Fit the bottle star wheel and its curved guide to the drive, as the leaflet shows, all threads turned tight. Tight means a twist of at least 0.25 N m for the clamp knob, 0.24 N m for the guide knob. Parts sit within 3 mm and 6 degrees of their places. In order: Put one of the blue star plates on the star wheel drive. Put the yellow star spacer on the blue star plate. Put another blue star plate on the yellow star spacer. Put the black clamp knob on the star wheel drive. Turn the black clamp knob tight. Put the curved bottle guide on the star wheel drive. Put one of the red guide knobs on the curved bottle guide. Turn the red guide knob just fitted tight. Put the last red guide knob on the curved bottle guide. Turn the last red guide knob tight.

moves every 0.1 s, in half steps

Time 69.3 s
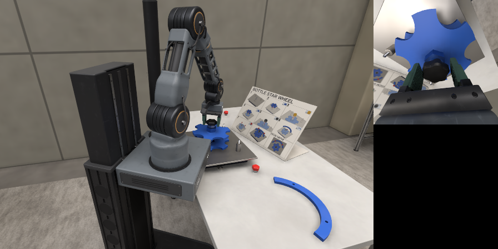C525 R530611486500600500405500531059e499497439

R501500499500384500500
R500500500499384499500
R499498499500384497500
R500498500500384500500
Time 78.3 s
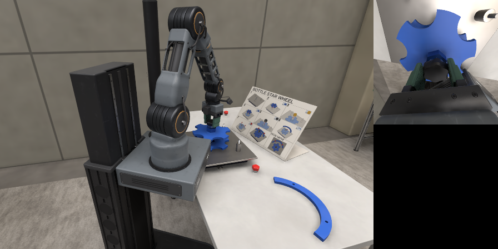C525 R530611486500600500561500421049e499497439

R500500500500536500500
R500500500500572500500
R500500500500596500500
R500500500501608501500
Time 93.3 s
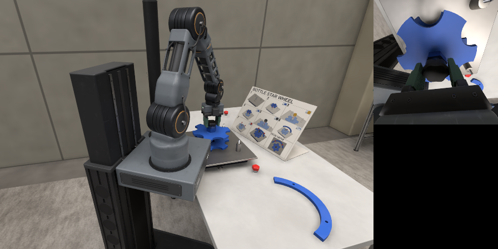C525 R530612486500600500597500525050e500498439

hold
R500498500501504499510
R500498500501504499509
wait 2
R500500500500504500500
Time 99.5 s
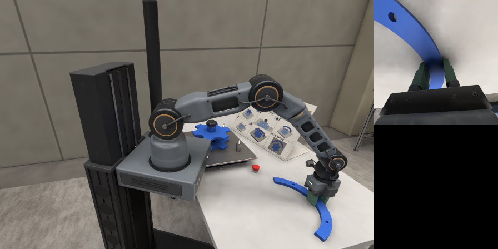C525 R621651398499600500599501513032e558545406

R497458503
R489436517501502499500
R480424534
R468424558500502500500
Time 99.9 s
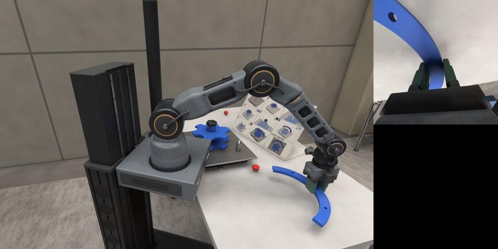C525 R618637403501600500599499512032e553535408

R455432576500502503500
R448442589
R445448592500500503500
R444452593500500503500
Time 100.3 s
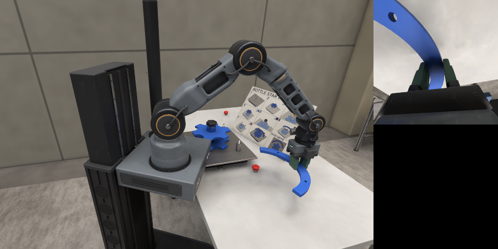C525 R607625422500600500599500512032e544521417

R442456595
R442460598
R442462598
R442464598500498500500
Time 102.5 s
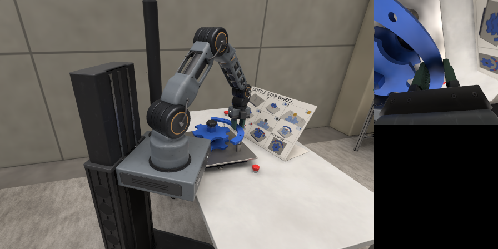C525 R566620495500600500597500524032e521512451

R499506499499500501500
R497514497
R497518500
R499518499
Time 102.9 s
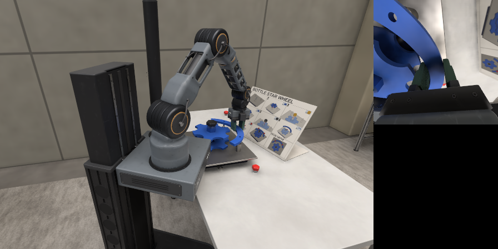C525 R565622494500600499597500524032e522513452

R500520500
R499522499
R500520500
R500516500
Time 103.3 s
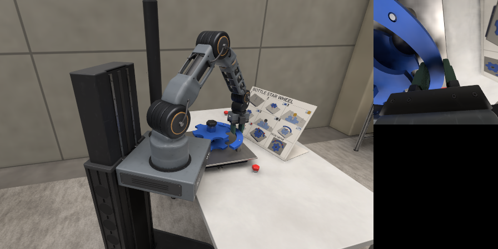C525 R565627494500600499597500524032e523515454

R500510500
R500504500
hold
hold
R500504500500502500511
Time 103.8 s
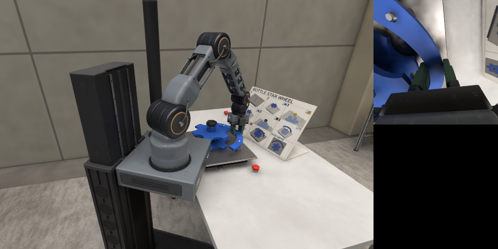C525 R565628494500600499597500524032e524516454

hold
R499504499
hold
hold
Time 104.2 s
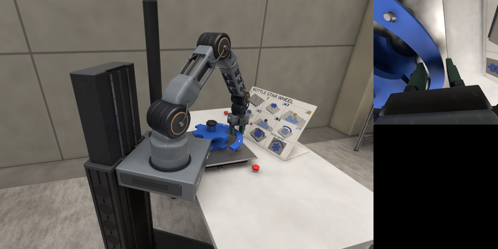C525 R565629494500600499597501523043e524516454

hold
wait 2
R500474500500498500500
R503452497500492500500
R517448480503468497500
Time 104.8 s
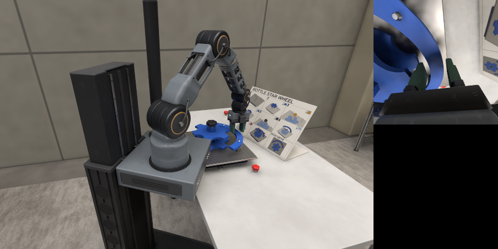C525 R565625494500600499597500524043e522514452

R534460460504440493513
R540476449504422493500
R535490445501416493500
R531498446499414493500
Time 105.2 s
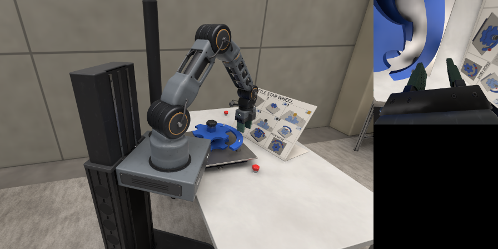C525 R572618486503600503576496564046e522509445

R527500448496414493500
R521504448496414493500
R518506448494414494500
R517508449493412493500
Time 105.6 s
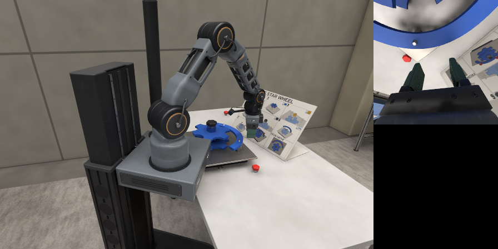C525 R577618473506600504515495599056e524508439

R514510449493412493500
R511512449493412496500
R507514448493412496500
R506518449492412497500
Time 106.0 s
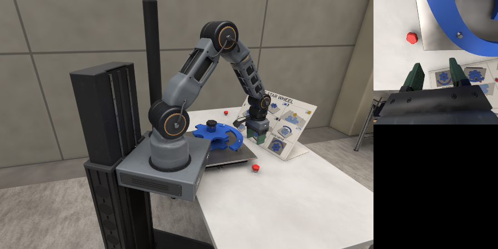C525 R579621462507600504452500588056e526507435

R504522448492412497500
R501528448490412499500
R499534448492412500500
R494546455493410504500
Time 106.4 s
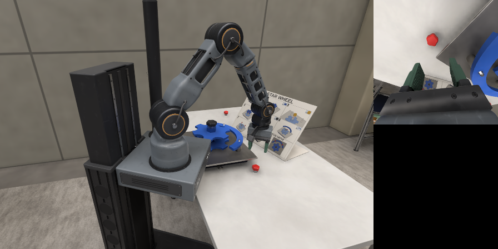C525 R580626452506600502412504548056e529509432

R493558462493414507500
R494562477494438506500
R499554490497464503500
R500534497499482501500
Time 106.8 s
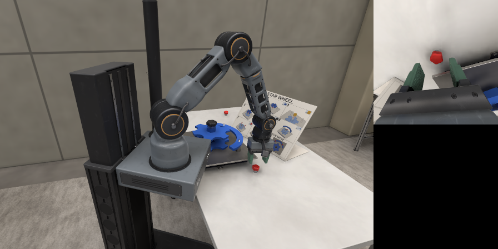C525 R578639446500600501400500494056e537516432

R500514500
hold
hold
hold
R497508500
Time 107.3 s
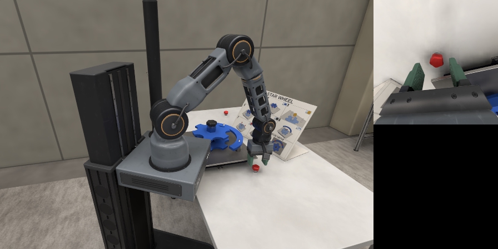C525 R578641446500600500400500492056e538517432

R496518499500500500489
R496528499
R499534501500502500480
R499532501
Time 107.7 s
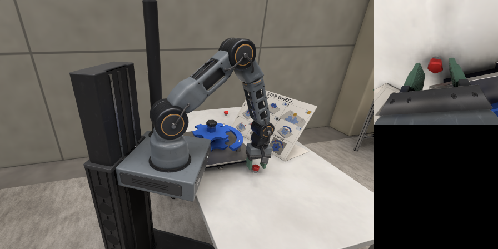C525 R578646446500600500400500492050e541521433

R500522500
R500512500
hold
R500500500
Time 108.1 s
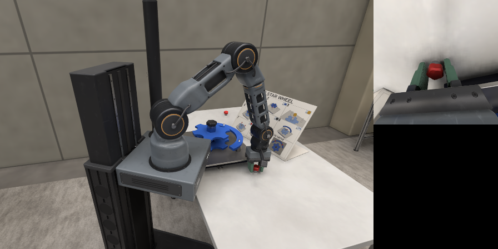C525 R578650446500600500400500492036e543523434

R500498500500500500486
hold
hold
hold
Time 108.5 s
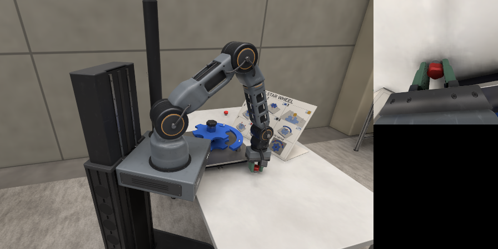C525 R578649446500600500400500492030e543523434

hold
hold
hold
R500500500500500500490
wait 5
R504482490
R507458484500494500500
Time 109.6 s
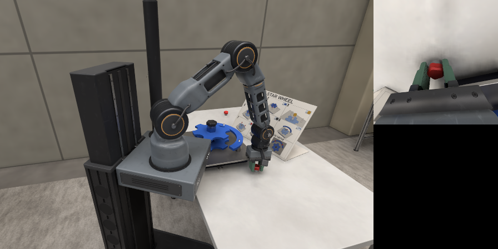C525 R578648445500600500400500492030e542522434

R503430492500468497500
R496414507499438496500
R486414523499414496500
R479424535499402499500
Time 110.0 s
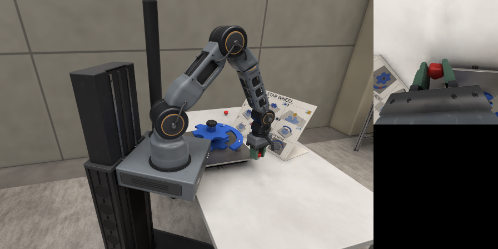C525 R577630447502600501416502445030e532511431

R473434544499396501500
R469444548497396503500
R468450550499396501500
R466450554499396501500
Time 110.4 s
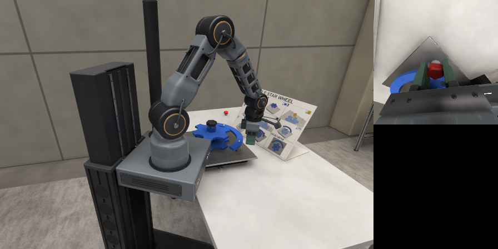C525 R570618457501600500478501402030e521504432

R463452559499396501500
R462460561500402500500
R470488547499430501500
R482514530500460503500
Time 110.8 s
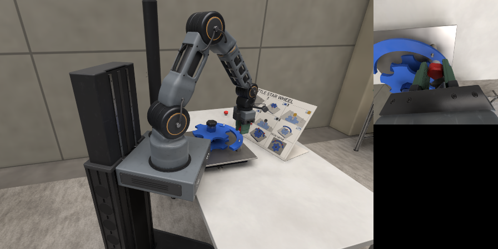C525 R564611468500600500535499406030e514501435

R493518516500482503500
R497508506
R499502499500498500500
hold
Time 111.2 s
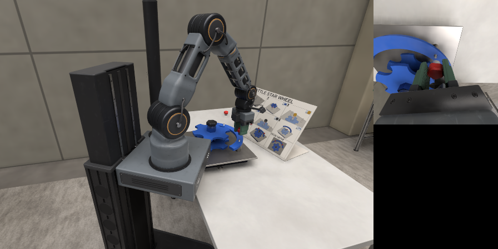C525 R563614470499600500543500410030e515502437

hold
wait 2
R500506500
R497514500
R497522500
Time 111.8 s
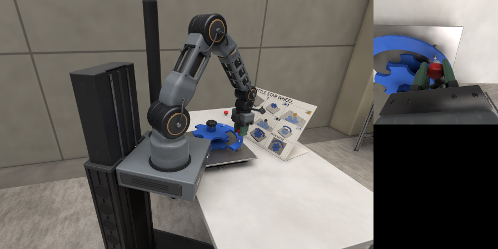C525 R563615470499600499543500410030e516503437

R497524500
R499524499
R500520500
R500516500
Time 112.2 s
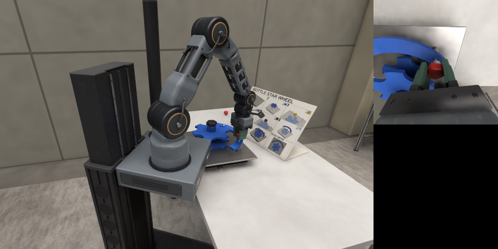C525 R562621470499600499543500410030e519505439

R500514500
R500508500
R500504500
hold
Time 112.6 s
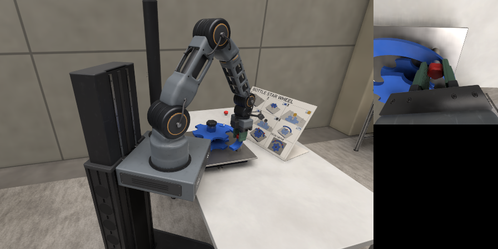C525 R562622470499600500543500410030e520505440

hold
R500502500500536500500
R500504500500574500500
R500504500499600499500
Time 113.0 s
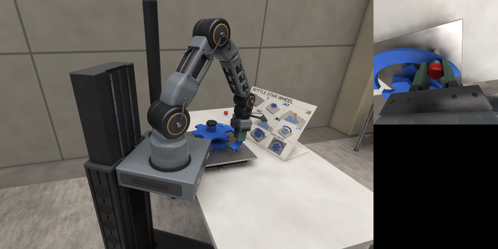C525 R562622470499600500510500400030e520505440

R500504500499612499500
R500504500500618500500
R500504500500620500500
R500504500500620500500
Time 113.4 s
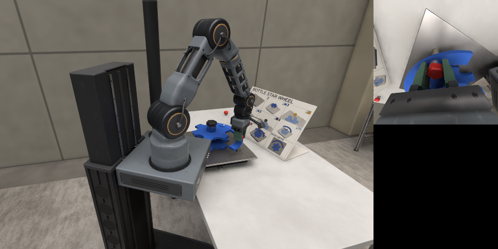C525 R562622470500600500431499428030e520506440

R500504500500620500500
R501504499500622500500
R501504499500620500500
R501504499500620500500
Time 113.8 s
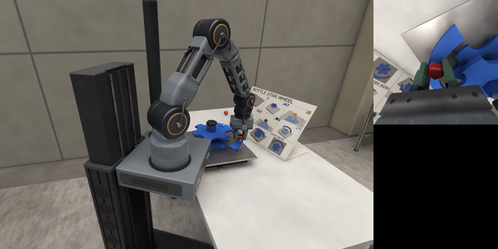C525 R563622470500600500400500507030e520506440

R501504499500620500500
R501504499500622500500
R501504499500622500500
R500504497500620500500
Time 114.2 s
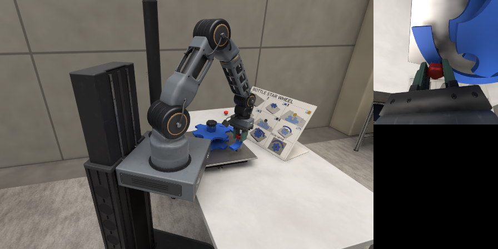C525 R563622470499600499442500581030e520506440

R500504497500620500500
R500504497500620500500
R500504497500620500500
R500504497500620500500
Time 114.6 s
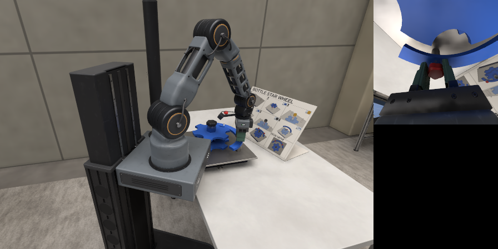C525 R563622470499600499525501597030e520506440

R500504497500620500500
R500504497500620500500
R499504499500620500500
R499504499500620500500
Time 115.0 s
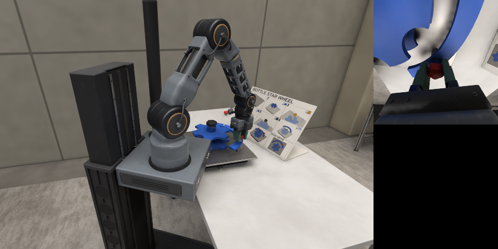C525 R563622470499600499590501543030e520506440

R499504499500620500500
R499504499500622500500
R499504499500618500500
R499504499500608500500
